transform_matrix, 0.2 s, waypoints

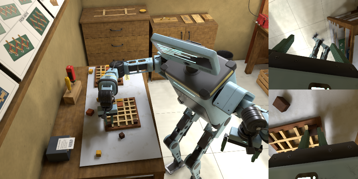R 569 -199 63, 0 0 -100, 89 -46 0, 24. L 299 440 249, 0 -1 -100, 47 -88 1, 110. Base. Camera 956 653 1057, -44 -64 -63, -81 58 -3
right matrix: 0.463 0.886 -0.002 0.569 0.886 -0.463 -0.003 -0.199 -0.004 0.000 -1.000 0.063; gripper: 0.024
left matrix: 0.882 0.470 0.002 0.299 0.470 -0.882 -0.006 0.440 -0.001 0.006 -1.000 0.249; gripper: 0.110
base: 0.000 0.000 0.000

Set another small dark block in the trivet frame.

right matrix: 0.463 0.887 0.000 0.569 0.887 -0.463 -0.003 -0.199 -0.003 0.001 -1.000 0.056; gripper: 0.014
left matrix: 0.882 0.470 0.002 0.299 0.470 -0.882 -0.005 0.440 -0.001 0.006 -1.000 0.249
